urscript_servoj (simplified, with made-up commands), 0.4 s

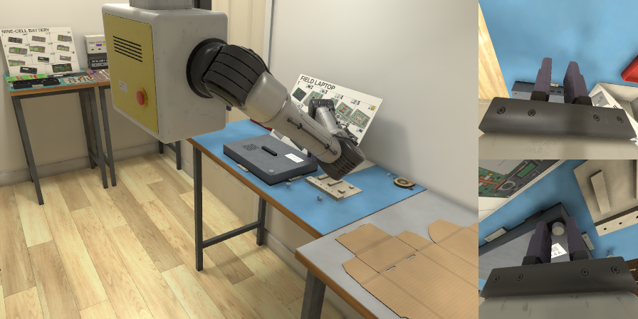R joints 50 17 -61 83 50 -97 78, 541 -70 61, 0 0 -100, -41 -91 0, 24. L joints 95 63 -121 103 86 -64 -54, 478 389 125, 0 0 -100, 100 -8 0, 21. Torso joints 382. Base. Camera -433 -840 624, 57 70 -44, 79 -62 3
right: servoj([0.8661, 0.2970, -1.0719, 1.4499, 0.8747, -1.6930, 1.3571])
right: rq_move(189)
left: servoj([1.6600, 1.0950, -2.1044, 1.7983, 1.5033, -1.1181, -0.9422])
left: rq_move(199)
set_torso([0.382])
set_base([0.000, 0.000, 0.0000])

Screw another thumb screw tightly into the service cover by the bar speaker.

right: servoj([0.9021, 0.3097, -1.0739, 1.4904, 0.9141, -1.7308, 1.3848])
left: servoj([1.6618, 1.0964, -2.1041, 1.7998, 1.5038, -1.1202, -0.9425])
set_torso([0.381])
set_base([0.000, 0.000, -0.0003])
